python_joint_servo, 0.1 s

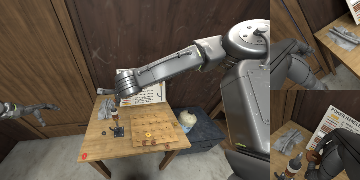R joints 127 25 -113 123 71 -63 116, 461 6 302, 4 26 -97, 100 -9 2, 12, tips 14 21 91, 15 55 92, 6 37 56, -8 35 50, -18 34 46. L joints 109 78 -118 94 117 -44 -6, 521 370 202, -9 -33 -94, -97 26 0, 81, tips 13 10 103, 18 -89 104, 3 -90 105, -11 -90 102, -24 -88 86. Torso joints 719. Base. Camera 138 -16 621, 76 -16 -62, -21 -98 0
right.servo_j([2.210, 0.441, -1.974, 2.153, 1.243, -1.099, 2.016])
right.gripper.move(0.012)
right.move_thumb(0.014, 0.021, 0.091)
right.move_index(0.015, 0.055, 0.092)
right.move_middle(0.006, 0.037, 0.056)
right.move_ring(-0.008, 0.035, 0.050)
right.move_little(-0.018, 0.034, 0.046)
left.servo_j([1.899, 1.364, -2.063, 1.633, 2.037, -0.767, -0.100])
left.gripper.move(0.081)
left.move_thumb(0.013, 0.010, 0.103)
left.move_index(0.018, -0.089, 0.104)
left.move_middle(0.003, -0.090, 0.105)
left.move_ring(-0.011, -0.090, 0.102)
left.move_little(-0.024, -0.088, 0.086)
torso.move(0.719)
base.move(0.000, 0.000, 0.000)

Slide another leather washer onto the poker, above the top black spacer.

right.servo_j([2.199, 0.386, -1.959, 2.102, 1.276, -1.107, 1.996])
right.gripper.move(0.009)
right.move_thumb(0.013, 0.023, 0.089)
right.move_index(0.015, 0.049, 0.090)
right.move_little(-0.018, 0.034, 0.045)
left.servo_j([1.899, 1.364, -2.063, 1.633, 2.038, -0.767, -0.101])
